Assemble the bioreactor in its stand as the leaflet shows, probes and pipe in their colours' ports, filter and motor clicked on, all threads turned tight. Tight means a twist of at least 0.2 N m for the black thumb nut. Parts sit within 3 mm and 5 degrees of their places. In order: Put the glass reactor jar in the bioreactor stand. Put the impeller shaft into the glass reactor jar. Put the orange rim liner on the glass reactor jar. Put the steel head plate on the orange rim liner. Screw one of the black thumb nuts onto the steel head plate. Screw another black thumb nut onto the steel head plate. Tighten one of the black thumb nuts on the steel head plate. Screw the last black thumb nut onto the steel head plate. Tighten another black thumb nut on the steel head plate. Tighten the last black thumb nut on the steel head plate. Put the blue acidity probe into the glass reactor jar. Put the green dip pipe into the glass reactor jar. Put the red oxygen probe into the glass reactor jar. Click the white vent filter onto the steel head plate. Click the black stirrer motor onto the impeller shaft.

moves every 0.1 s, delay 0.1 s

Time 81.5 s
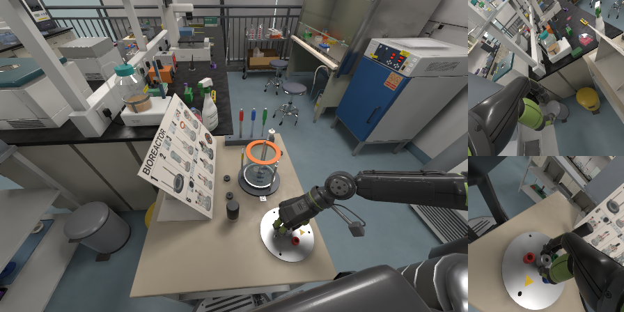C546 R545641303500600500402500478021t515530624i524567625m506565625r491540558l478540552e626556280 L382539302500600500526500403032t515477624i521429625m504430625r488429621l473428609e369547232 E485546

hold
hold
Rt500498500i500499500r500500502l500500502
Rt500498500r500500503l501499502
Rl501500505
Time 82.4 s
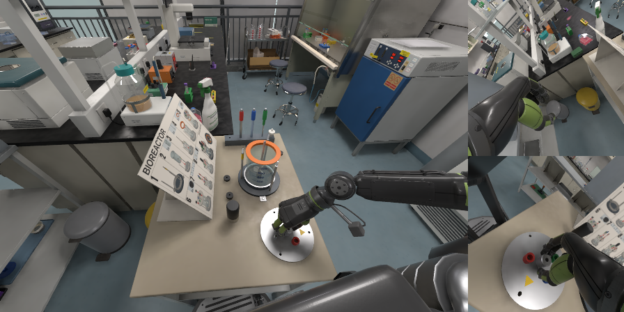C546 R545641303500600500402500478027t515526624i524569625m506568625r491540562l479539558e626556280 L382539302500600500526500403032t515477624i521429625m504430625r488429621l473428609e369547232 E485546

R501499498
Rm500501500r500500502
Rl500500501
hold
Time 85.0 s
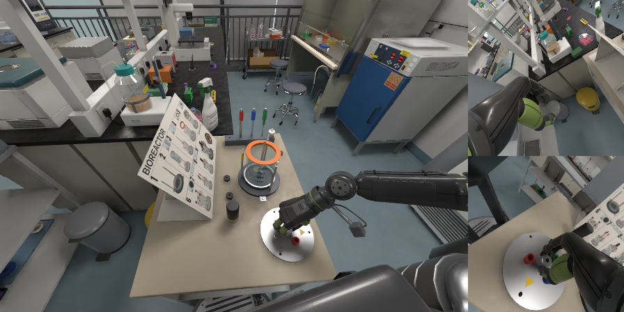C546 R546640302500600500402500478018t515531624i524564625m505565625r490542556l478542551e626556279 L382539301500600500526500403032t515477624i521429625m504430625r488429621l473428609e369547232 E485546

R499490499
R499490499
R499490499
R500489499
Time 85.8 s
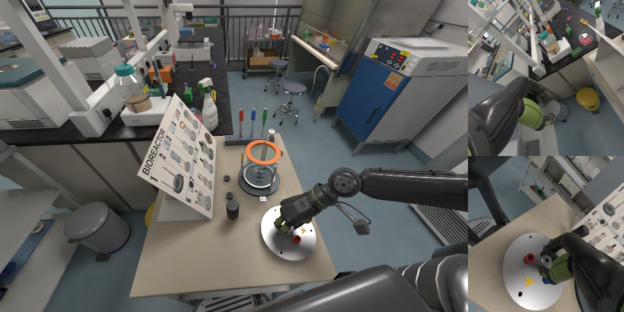C546 R546637302500600500402500478018t515531624i524564625m505564625r490542556l478542551e627556277 L382539301500600500526500403032t515477624i521429625m504430625r488429621l473428609e369547232 E485546

R499492499
R499487500500501500500
R498482501500502500500
R498479502500503500500
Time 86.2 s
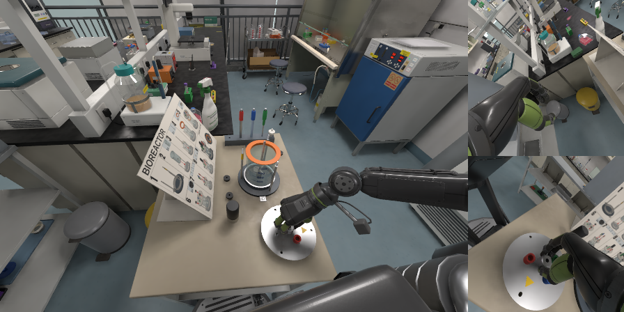C546 R545634303500600500402500479018t515531624i524564625m505564625r490542556l478542551e628556276 L382539301500600500526500403032t515477624i521429625m504430625r488429621l473428609e369547232 E485546

R497475502500503500500
R497471503501504500500
R497465504501505500500
R496461505500506500500
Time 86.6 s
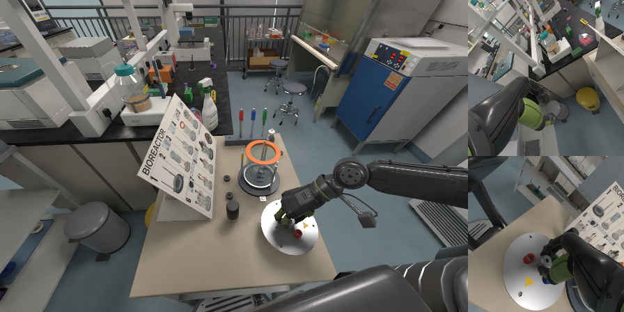C546 R544625304500600500401500485018t515531624i524564625m505564625r490542556l478542551e629555272 L382539301500600500526500403032t515477624i521429625m504430625r488429621l473428609e369547232 E485546

R495458505500506500500
R496457506500506500500
R496456506500507500500
R495455506500507500500
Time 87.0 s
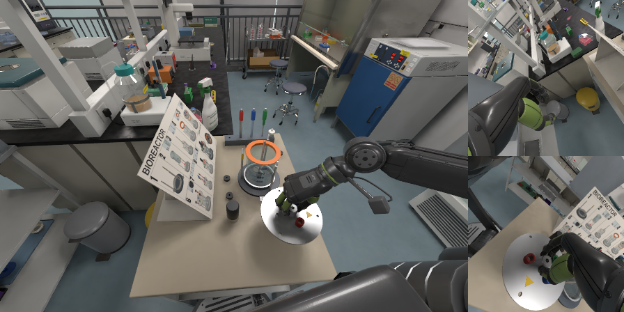C546 R542608307500600500400500494018t515531624i524564625m505564625r490542556l478542551e629554271 L382539301500600500526500403032t515477624i521429625m504430625r488429621l473428609e369547232 E485546

R495456506500507500500
R496457506500507500500
R496460507501508500500
R495464508501510500500
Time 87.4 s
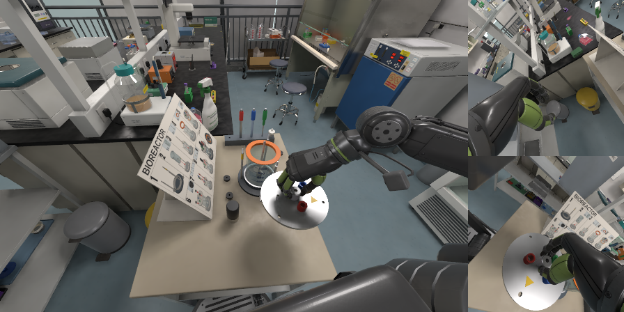C546 R540590310500600500400500504018t515531624i524564625m505564625r490542556l478542551e628552274 L382539301500600500526500403032t515477624i521429625m504430625r488429621l473428609e369547232 E485546

R495472508500511500500
R496480508500512501500
R497488507500512501500
R498493506501512500500
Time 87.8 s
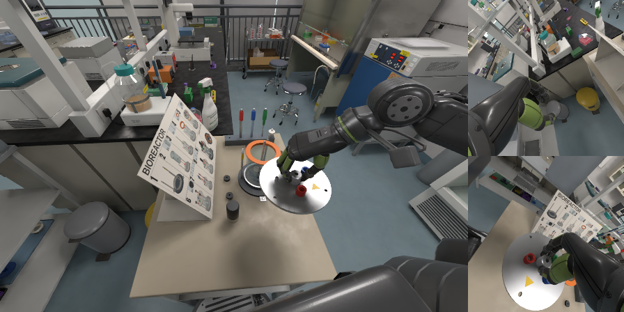C546 R538581314499600500402499521018t515531624i524564625m505564625r490542556l478542551e627550276 L382539301500600500526500403032t515477624i521429625m504430625r488429621l473428609e369547232 E485546

R498495506501511500500
R498495506501511500500
R497495506501512500500
R497495506500512500500
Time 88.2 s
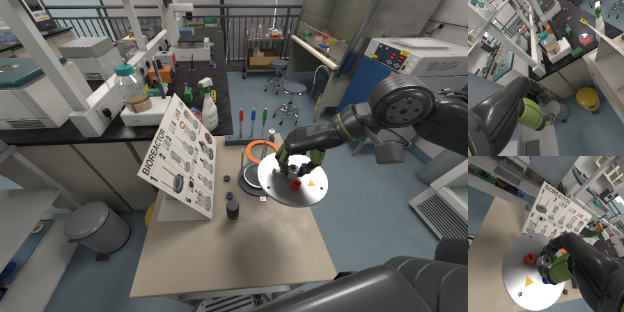C546 R538581317499600501407499537018t515531624i524564625m505564625r490542556l478542551e627550277 L382539301500600500526500403032t515477624i521429625m504430625r488429621l473428609e369547232 E485546

R497495506500512500500
R498496506501511500500
R498496506501511500500
R498495506501512500500
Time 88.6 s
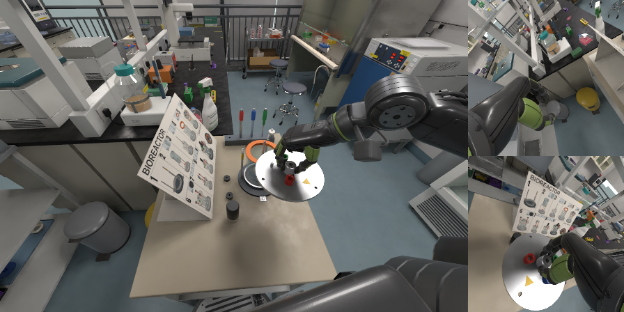C546 R536581320499600501415499553018t515531624i524564625m505564625r490542556l478542551e626549279 L382539301500600500526500403032t515477624i521429625m504430625r488429621l473428609e369547232 E485546

R497494506501512500500
R497495506501512500500
R498495506501511500500t503535483i497480493m500482492r500501500e497493506
R498495506500511500500
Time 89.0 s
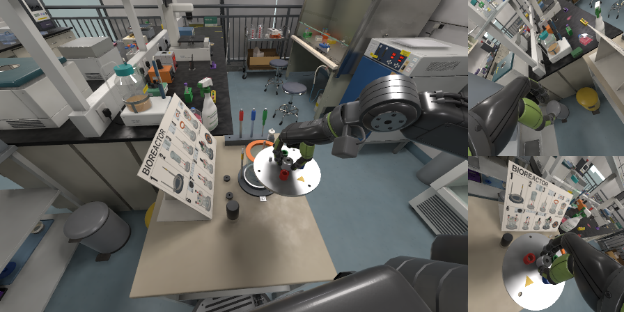C546 R535581323499600501426499567018t515531624i524564625m505564625r490542556l478542551e625547282 L382539301500600500526500403032t515477624i521429625m504430625r488429621l473428609e369547232 E485546

R497494506500512501500
R498495506501512500500
R498495506501512500500
R498495506501512500500
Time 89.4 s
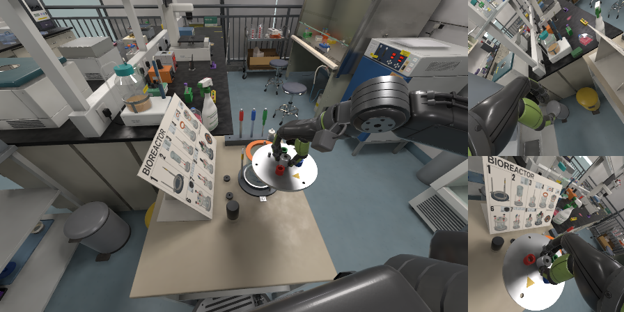C546 R534581327499600501438499579018t513531623i524564626m505565626r490543556l478542551e623545285 L382539301500600500526500403032t515477624i521429625m504430625r488429621l473428609e369547232 E485546

R497495506501511500500
R498495506501511500500
R498495506500511500500
R498495505500510500500
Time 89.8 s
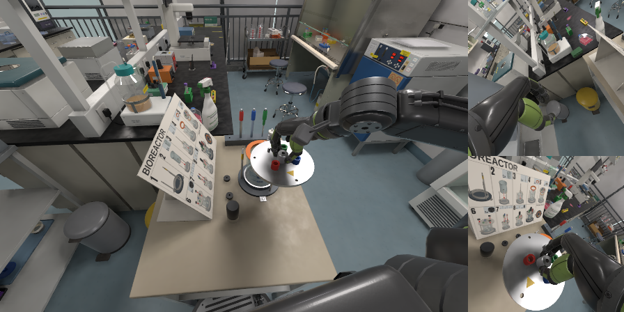C546 R533581330499600501453498588018t513531623i524564626m505565626r490543556l478542551e620543290 L382539301500600500526500403032t515477624i521429625m504430625r488429621l473428609e369547232 E485546

R498495504501509500500
R499495503501507500500t506535483m500480490
R499495502501505500500
R499494501501504500500
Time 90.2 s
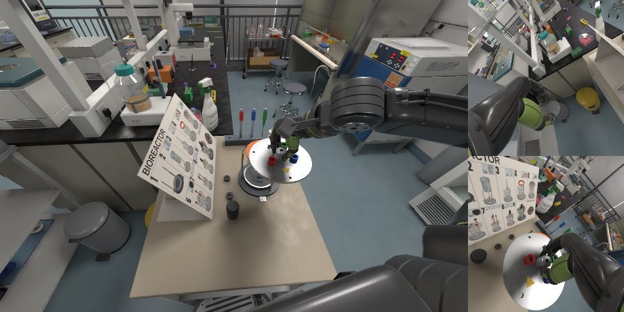C546 R533581332499600501464498593018t513531623i524564626m506565626r490543556l478542551e618542293 L382539301500600500526500403032t515477624i521429625m504430625r488429621l473428609e369547231 E485546

hold
hold
hold
hold
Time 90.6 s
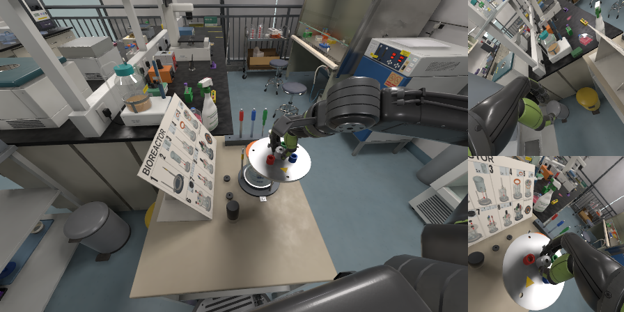C546 R532581332499600502466498594018t514531624i524564626m506565626r490543556l478542551e617541293 L382539301500600500526500403032t515477624i521429625m504430625r488429621l473428609e369547231 E485546

hold
R501495498
R501495498500500500500
hold
hold
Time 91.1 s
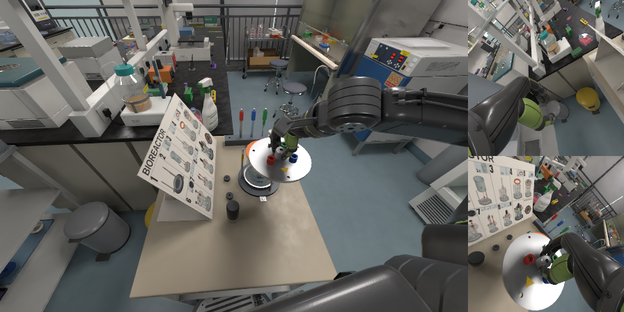C546 R533581332499600502466498594018t514531624i524564626m506565626r490543556l478542551e617541293 L382539301500600500526500403032t515477624i521429625m504430625r488429621l473428609e369547231 E485546

R500495499500501500500
R499495500500503500500e497494503
R499495501500504500500e496494504
R499495502501506500500e495496506
R499495502501508500500e494494507
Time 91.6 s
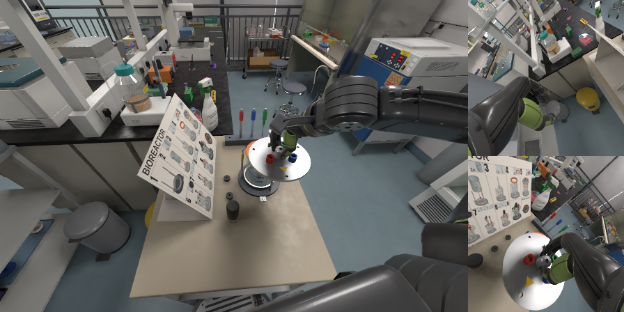C546 R532581333499600502472498596018t514531624i524564626m506565626r490543556l478542551e616540295 L382539301500600500526500403032t515477624i521429625m504430625r488429621l473428609e369547232 E485546

R499495503500509500500e491493509
R499495504500510500500e490493510
R499495505501511499500t506535483i497480492e489494512
R499495505501511499500e488492511
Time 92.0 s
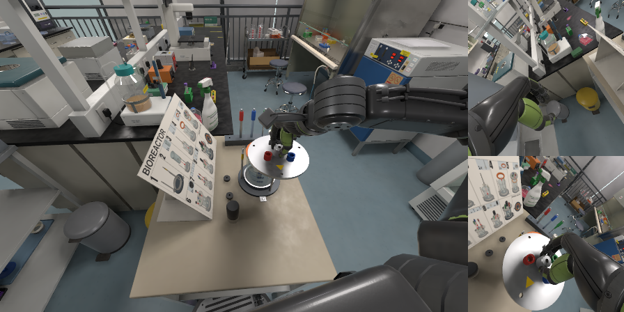C546 R532581335500600502487498599018t514531624i524564626m506565626r490543556l478542551e612538299 L382539301500600500526500403032t515477624i521429625m504430625r488429621l473428609e369547231 E485546

R498494505501511500500e488491510
R498494504501511500500e488492510
R499495504500511500500e488493510
R499496504500511500500e488494510
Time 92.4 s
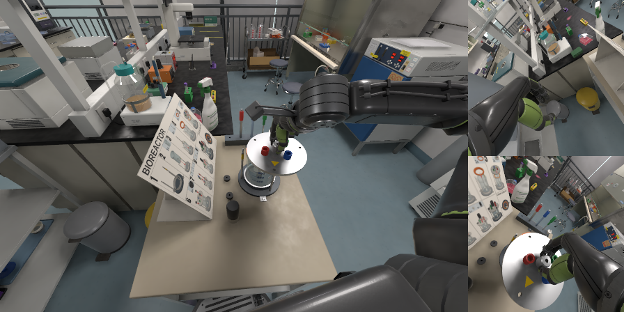C546 R531581338501600502503498600018t515531624i524564626m506565626r490543556l478542551e607535303 L382539301500600500526500403032t515477624i521429625m504430625r488429621l473428609e369547231 E485546

R499495505501511500500e487495510
R499495505501511500500e487494509
R499495504500511500500e487493508
R499495504500511499500e486493509
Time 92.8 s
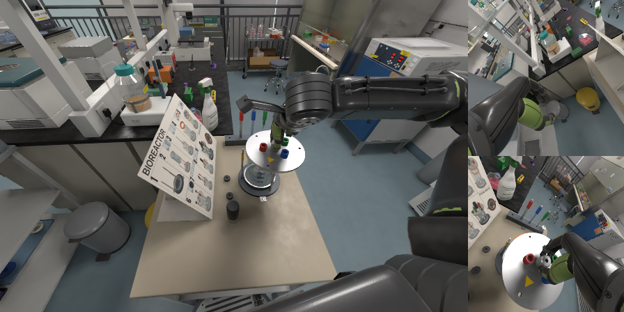C546 R530582340501600502520498598018t515531624i524564626m506565626r490543556l478542551e602533307 L382539301500600500526500403032t515477624i521429625m504430625r488429621l473428609e369547231 E485546

R499494504500511499500e486494509
R499494504501511500500e487495508
R499495504501511500500e486497508
R499496505500512500500e487497508
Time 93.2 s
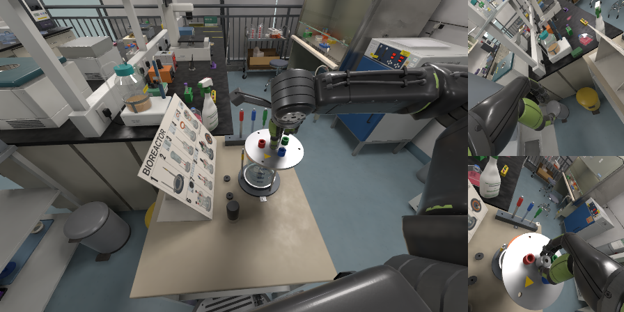C546 R530581343502600502536498593018t515531624i524564626m506565626r490543556l478542551e597531310 L383539301500600500526500403032t515477624i521429625m504430625r488429621l473428609e369547231 E485546

R499495505500511500500e488494506
R498495504501511500500e486489505
R499495504501511500500e485486503
R499495504500511500500e486483501
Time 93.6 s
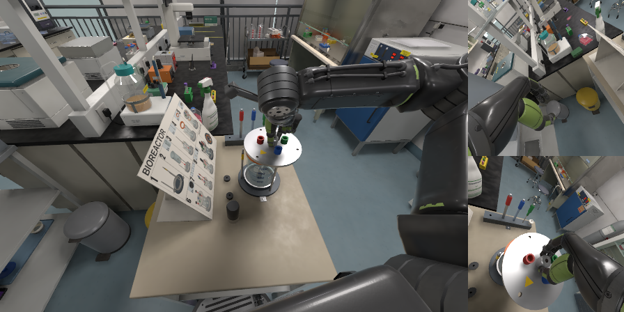C546 R529582345502600501551498586018t515531624i524564626m506564626r490543556l478542551e592528312 L383539301500600500526500403032t515477624i521429625m504430625r488429621l473428609e369547231 E485546

R499494505500511500500e485481500
R499494504500511499500e484483501
R499495504500511499500e484485501
R499496504500511500500e485489502
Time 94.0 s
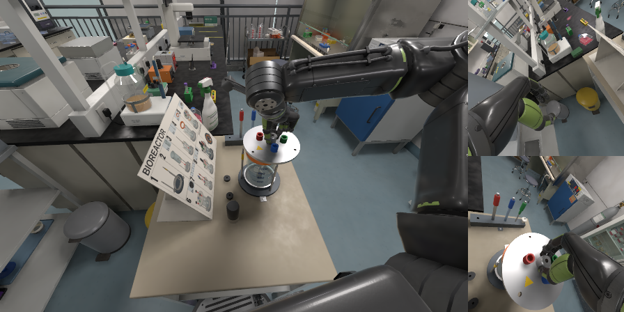C546 R529582348503600500565498576018t515531624i524564626m506564626r490543556l478542551e585521313 L383539301500600500526500403032t515477624i521429625m504430625r488429621l473428609e369547231 E485546

R499495505501511500500e485489501
R499495505501511500500e483489501
R499495504500511500500e485491501
R499494504500511500500e487496503
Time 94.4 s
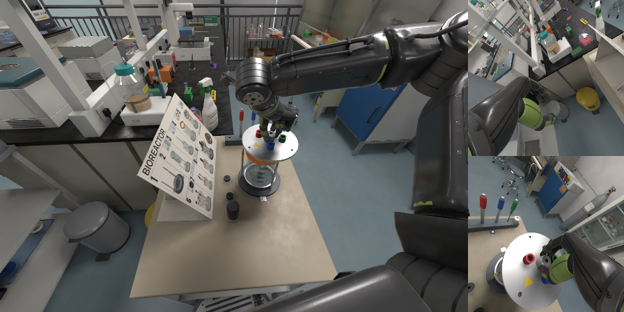C546 R528582351503600500577498564018t515531624i524564626m506564626r490543556l478542551e579517313 L383539301500600500526500403032t515477624i521429625m504430625r488429621l473428609e369547231 E485546

R500495504500511500500e487499504
R500495505500511500500e489500504
R500495504500511500500e487500504
R499495504500511500500e485495502
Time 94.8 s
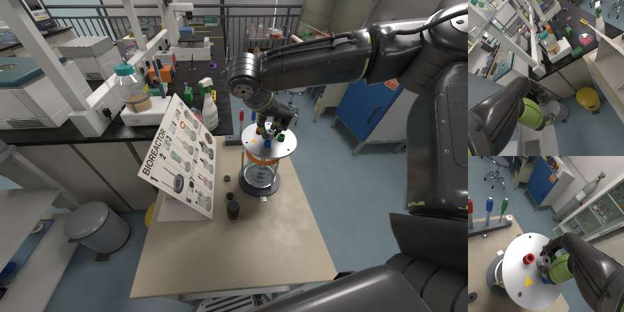C546 R527581353503600500587498550018t515531624i524564626m506564626r490543556l478542551e575517315 L383539301500600500526500403032t515477624i521429625m504430625r488429621l473428609e369547231 E485546

R499496504500511499500e483491500
R499494504501510499500e485494501
R500495504501510500500e488499502
R500496503500508500500e491501503
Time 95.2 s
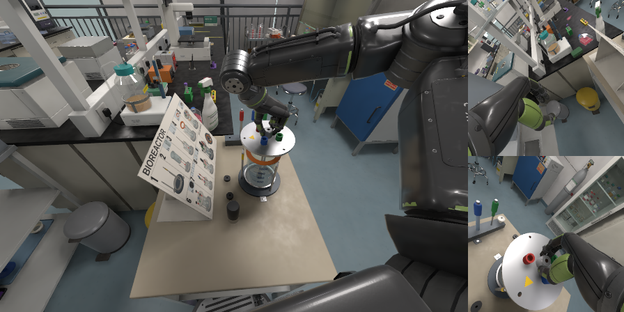C546 R527582356503600500593497536018t515531624i524564626m506564626r490543556l478542551e569515316 L383539301500600500526500403032t515477624i521429625m504430625r488429621l473428609e369547231 E485546

R501498502500506500500e492502503
R501500500
R501502499500501500500
R501500499
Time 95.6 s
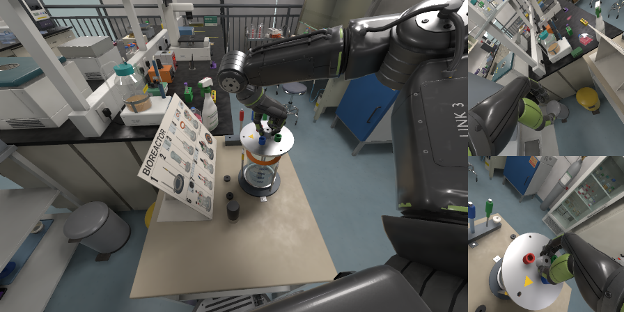C546 R527584356503600499595497530018t515531624i524564626m506564626r490543556l478542551e568517317 L383539301500600500526500403032t515477624i521429625m504430625r488429621l473428609e369547231 E485546

hold
hold
R501494498
hold
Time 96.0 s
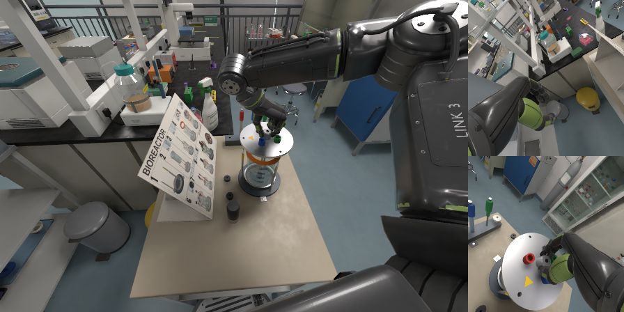C546 R527584356503600499595497530018t515531624i524564626m506564626r490543556l478542551e567517317 L383539301500600500526500403032t515477624i521429625m504430625r488429621l473428609e369547231 E485546

hold
hold
R501496499
R500498499500499500500
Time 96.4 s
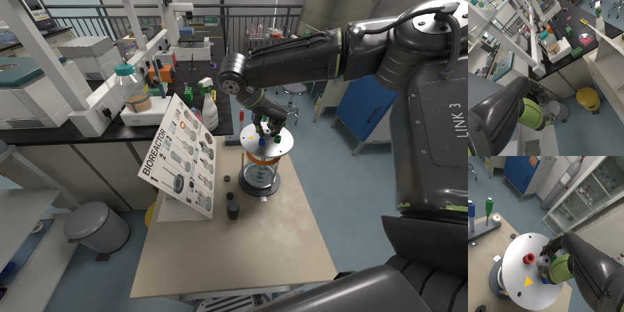C546 R527584356503600499595497530018t515531624i524564626m506564626r490543556l478542551e567517317 L383539301500600500526500403032t515477624i521429625m504430625r488429621l473428609e369547231 E485546

R500499499499498501500
R500499498499498501500
R501500498
R501501498
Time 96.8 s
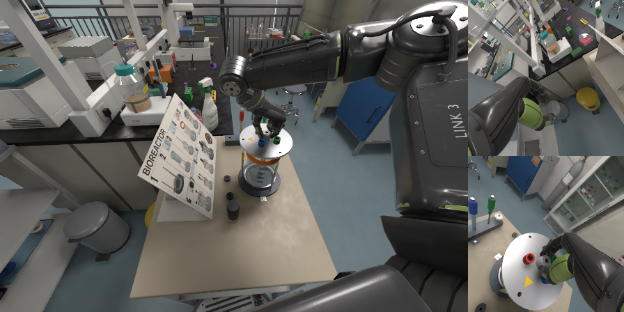C546 R526586356502600498595498532018t515531624i524564626m506564626r490543556l478542551e568518317 L383539301500600500526500403032t515477624i521429625m504430625r488429621l473428609e369547231 E485546

R501501499
R501500499
hold
hold
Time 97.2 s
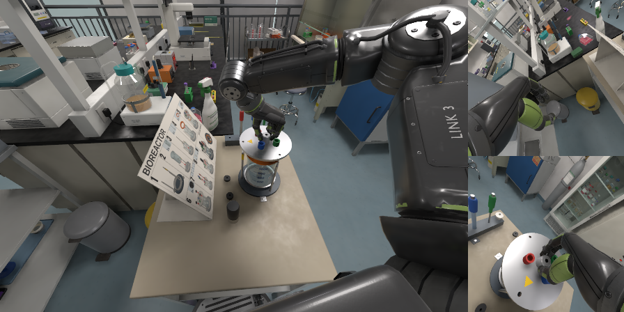C546 R526588356503600498595498532018t515531624i524564626m506564626r490543556l478542551e568519318 L383539301500600500526500403032t515477624i521429625m504430625r488429621l473428609e369547231 E485546

hold
hold
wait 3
R501498499
R502501499
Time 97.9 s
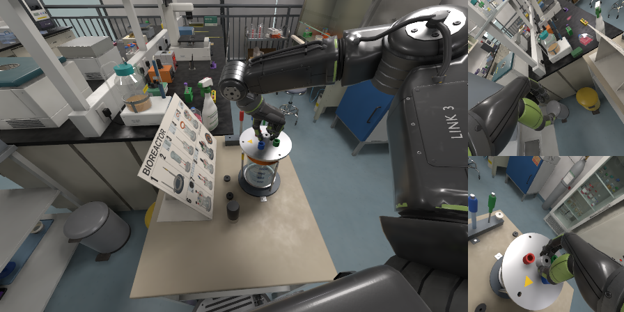C546 R526588356502600498595498532018t515531624i524564626m506564626r490543556l478542551e568519318 L383539301500600500526500403032t515477624i521429625m504430625r488429621l473428609e369547231 E485546

R502503499
R502503499
R501503499
R501502498
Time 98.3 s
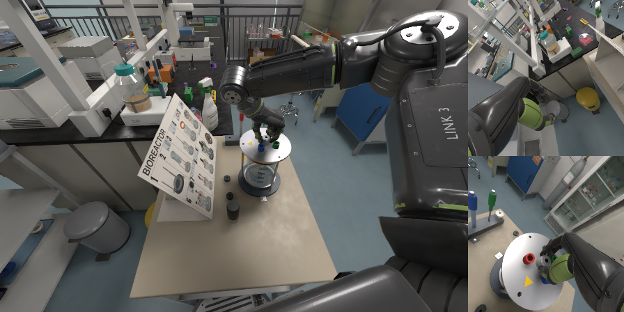C546 R527592357503600498595498532018t515531624i524564626m506564626r490543556l478542551e568521319 L383539301500600500526500403032t515477624i521429625m504430625r488429621l473428609e369547231 E485546

R501502498
R501501499
R501501499
R501500499
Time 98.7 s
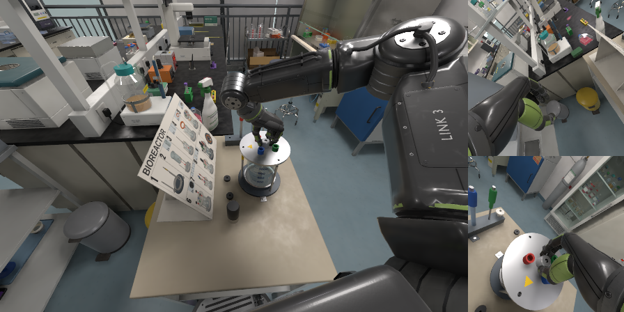C546 R527595357503600498595498533018t515531624i524564626m506564626r490543556l478542551e568522319 L383539301500600500526500403032t515477624i521429625m504430625r488429621l473428609e369547231 E485546

hold
hold
hold
R501497498e497499500
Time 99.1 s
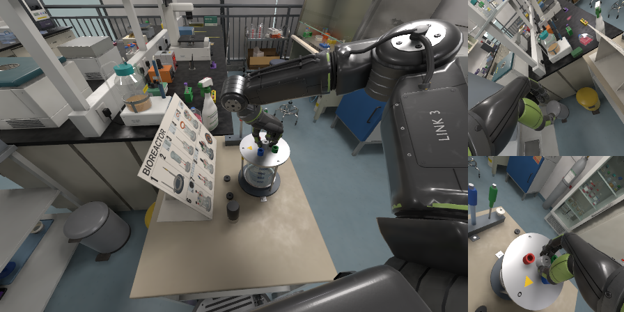C546 R527596357503600498595498532018t515531624i524564626m506564626r490543556l478542551e567522319 L383539301500600500526500403032t515477624i521429625m504430625r488429621l473428609e369547231 E485546

R501499499e496500501
R501501499e497501501
R501501499e497502501
R501501498e498502501
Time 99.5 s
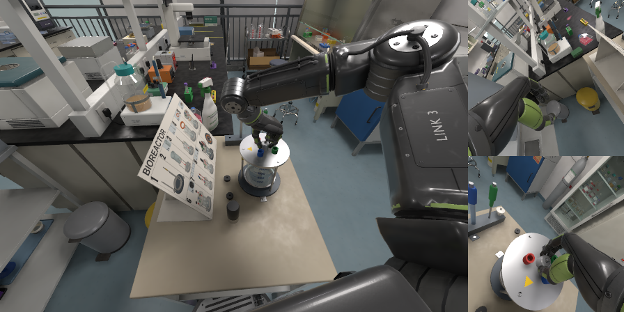C546 R527598357503600498595498532018t515531624i524564626m506564626r490543556l478542551e567523320 L383539301500600500526500403032t515477624i521429625m504430625r488429621l473428609e369547231 E485546

R501499499e498501501
R501498499e498501501
Re498501501
hold
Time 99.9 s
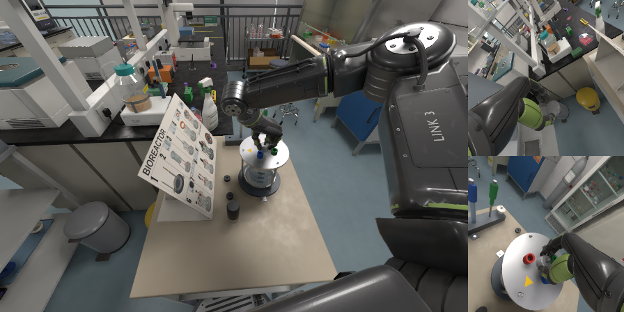C546 R527599357503600498595498532018t515531624i524564625m506564625r490543556l478542551e567523320 L383539301500600500526500403032t515477624i521429625m504430625r488429621l473428609e369547231 E485546

Rt504535484i497481493m499480490
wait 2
R501500499t502519494i498490497m499490496
Rt499500500i499500500m499500500
R501499499t500498500i499502500m500502500
Rt500496500i499504500m500504500
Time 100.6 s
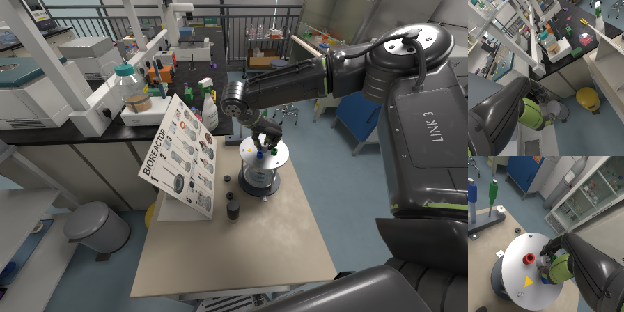C546 R527599357503600498595498532021t515529624i525565626m506565626r490543556l478542551e567524321 L383539301500600500526500403032t515477624i521429625m504430625r488429621l473428609e369547232 E485546

Rt500493500i500507500m500507500r500499502l500499501
Ri500507499m500506499r500500504l501498505
Rt500496500i500503499m500502499r500499504l500499503
Rt500499500i499499500r500498506l501499505
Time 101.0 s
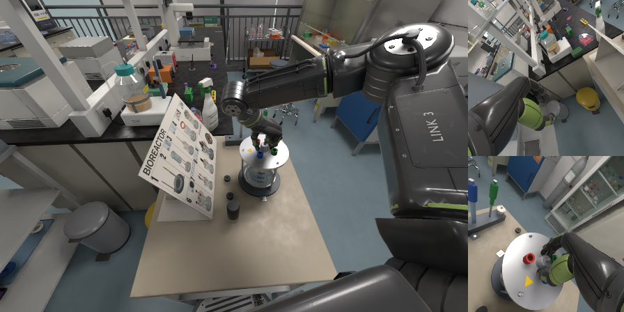C546 R527599357503600498595498532034t515523624i524572625m507572625r490542559l478540554e567524321 L383539301500600500526500403032t515477624i521429625m504430625r488429621l473428609e369547232 E485546

R502500499m500499500r500498505l501499504
Rr500499504
R502500500r500500502l500499502
Rr500500502
